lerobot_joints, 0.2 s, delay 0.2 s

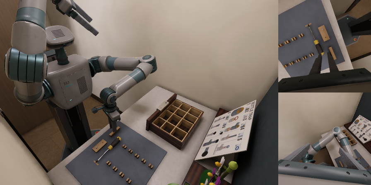R joints 129 7 -34 97 114 -99 -116, 276 89 677, 18 67 -72, 84 -48 -24, 128. L joints 104 14 -99 115 -80 80 -8, 462 -20 129, 0 1 -100, -95 30 1, 24. Torso joints 672. Base. Camera 914 -410 849, -45 66 -60, 81 58 3
{"right_j1.pos": 128.7, "right_j2.pos": 6.9, "right_j3.pos": -33.9, "right_j4.pos": 97.0, "right_j5.pos": 114.1, "right_j6.pos": -99.3, "right_j7.pos": -116.2, "right_grip.pos": 100, "left_j1.pos": 104.2, "left_j2.pos": 13.7, "left_j3.pos": -98.9, "left_j4.pos": 115.4, "left_j5.pos": -79.6, "left_j6.pos": 80.0, "left_j7.pos": -7.7, "left_grip.pos": 19, "t1.pos": 671.9, "forward.pos": 0.0, "left.pos": 0.0, "turn_left.pos": 0.0}

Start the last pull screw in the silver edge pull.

{"right_j1.pos": 128.7, "right_j2.pos": 6.9, "right_j3.pos": -33.9, "right_j4.pos": 96.8, "right_j5.pos": 114.1, "right_j6.pos": -99.3, "right_j7.pos": -116.3, "right_grip.pos": 100, "left_j1.pos": 102.9, "left_j2.pos": -1.9, "left_j3.pos": -101.2, "left_j4.pos": 108.3, "left_j5.pos": -81.3, "left_j6.pos": 75.3, "left_j7.pos": 24.9, "left_grip.pos": 19, "t1.pos": 671.1, "forward.pos": 0.0, "left.pos": 0.0, "turn_left.pos": 0.0}
